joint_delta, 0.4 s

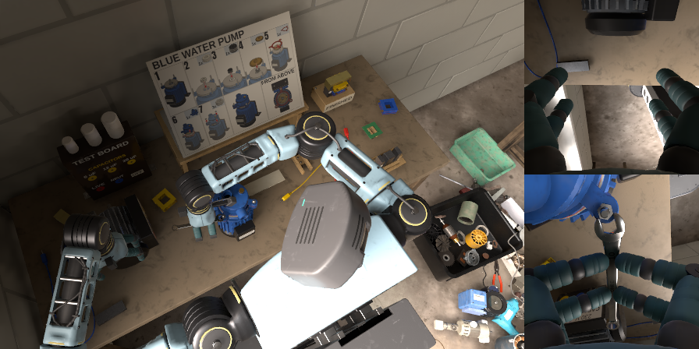R joints 95 -9 -93 84 95 -87 -71, 350 141 969, 0 0 -100, -96 27 0, 4, tips 19 -10 108, 19 11 108, -19 9 108, -19 -8 108. L joints 130 95 -117 128 95 -102 124, 341 369 1023, 0 0 -100, -1 -100 0, 86, tips 19 51 131, 19 -51 131, -19 -51 131, -19 51 132. Torso joints 698. Base. Camera -33 219 2009, 38 -25 -89, -48 -87 4

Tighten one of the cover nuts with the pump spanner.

R500490502492496503496496t500507494i500488490m500490492r500510492 L500500500501500500501501t501499500i500500500m500499500r500501500 B500500500
